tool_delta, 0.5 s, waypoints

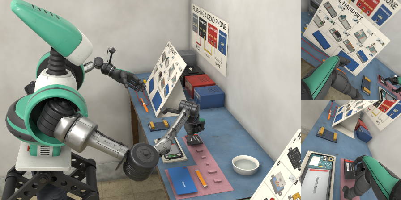R 139 801 1354, 1 100 2, 28 -2 96, 43, tips 15 7 119, 15 87 121, 6 43 74, -10 40 66, -21 39 59. L -101 700 1700, 52 42 -74, -69 -30 -66, 96, tips 15 12 123, 21 -106 124, 4 -106 125, -13 -107 122, -28 -104 102. Base. Camera 842, -2 42 91, 100 4 0

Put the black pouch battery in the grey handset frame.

R497530499501501458509t502493505i500507504m500500500r500500500l500500500 L500500500t500500500m500500500 B500500500
